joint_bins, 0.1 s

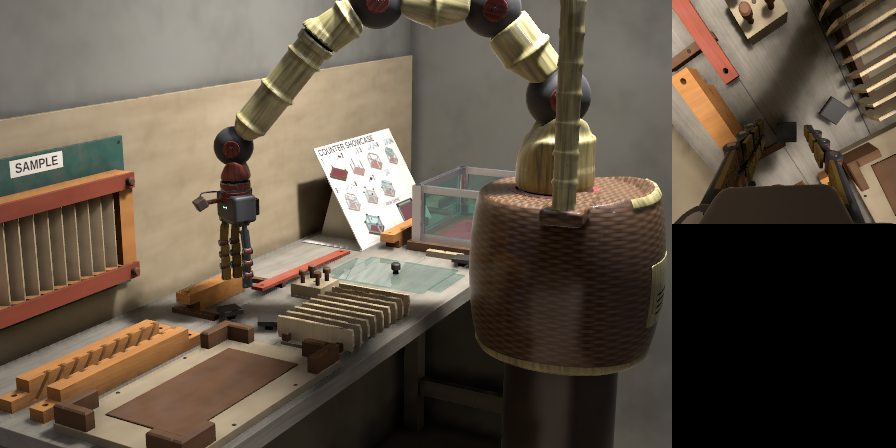R joints -23 38 37 65 0 40 147, 644 261 944, -1 -1 -100, -83 56 0, 64. Torso joints 391. Base. Camera -380 1958 1556, 41 -88 -25, -91 -42 -1

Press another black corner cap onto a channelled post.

127 131 127 125 128 128 129 123 128 128 128 128
